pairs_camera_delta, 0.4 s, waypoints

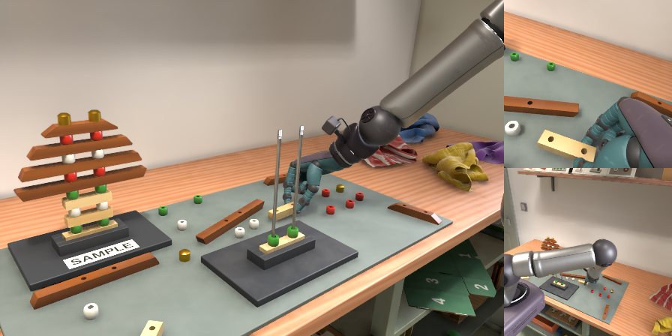R 86 75 886, -37 93 5, -62 -29 73, 6, tips 15 31 124, 16 59 125, 6 44 71, -10 40 62, -21 39 56. Base. Camera 394, 4 -94 -33

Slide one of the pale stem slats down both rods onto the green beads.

position x=+4 y=-67 z=-48 grip=-6 thumb thumb_x=+1 thumb_y=+16 thumb_z=-5 index index_x=+2 index_y=-13 index_z=-5 middle middle_x=+1 middle_y=+0 middle_z=-4 ring ring_x=+0 ring_y=+0 ring_z=-4 little little_x=+0 little_y=+1 little_z=-3 | base forward=+0 left=+0 turn_left=+0.0
